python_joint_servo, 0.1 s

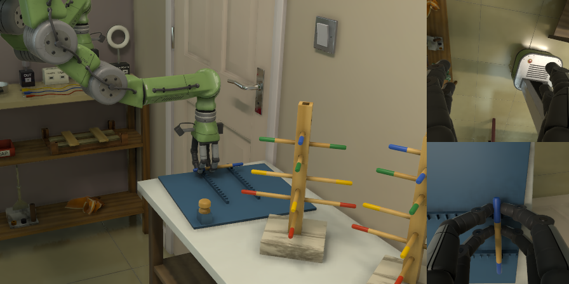R joints -7 7 28 53 145 108 68, 530 -140 35, 0 0 -100, 8 100 0, 4, tips 18 -11 146, 18 10 146, -18 10 146, -18 -11 146. L joints 48 -17 56 77 65 -154 114, 332 477 188, 0 0 -100, 13 -99 0, 126, tips 18 74 147, 18 -74 147, -18 -74 147, -18 74 147. Torso joints 827. Base. Camera -152 -1585 712, 41 84 -35, 90 -43 3
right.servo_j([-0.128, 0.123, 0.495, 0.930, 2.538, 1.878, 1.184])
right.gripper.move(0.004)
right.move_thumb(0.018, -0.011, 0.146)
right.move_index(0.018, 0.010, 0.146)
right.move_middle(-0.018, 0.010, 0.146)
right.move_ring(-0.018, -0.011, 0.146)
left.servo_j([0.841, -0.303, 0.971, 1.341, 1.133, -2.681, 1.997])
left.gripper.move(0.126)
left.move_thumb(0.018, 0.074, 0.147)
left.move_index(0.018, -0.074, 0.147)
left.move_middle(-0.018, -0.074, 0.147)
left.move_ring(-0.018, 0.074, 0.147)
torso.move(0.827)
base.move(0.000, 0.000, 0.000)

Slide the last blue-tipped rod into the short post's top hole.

right.servo_j([-0.130, 0.090, 0.557, 0.965, 2.492, 1.970, 1.140])
right.gripper.move(0.000)
right.move_thumb(0.018, 0.001, 0.140)
right.move_index(0.018, -0.007, 0.137)
right.move_middle(-0.018, -0.008, 0.138)
right.move_ring(-0.018, 0.009, 0.137)
